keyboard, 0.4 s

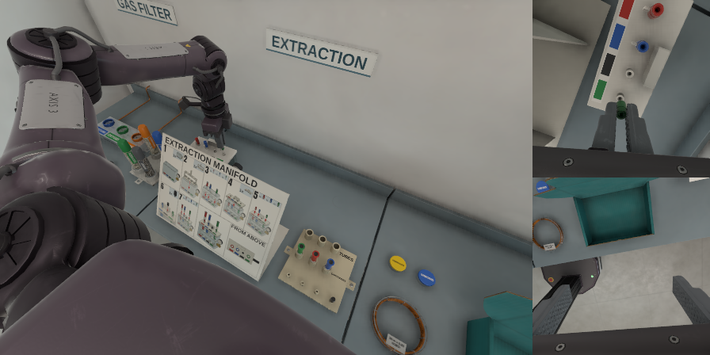R 567 249 -120, 0 100 0, 81 0 -59, 110. L -150 541 567, 0 100 0, 21 0 98, 10. Base. Head 36 52. Camera 727, 0 79 61, 100 0 0

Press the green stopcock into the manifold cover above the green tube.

L> a1 f8 s1 x10
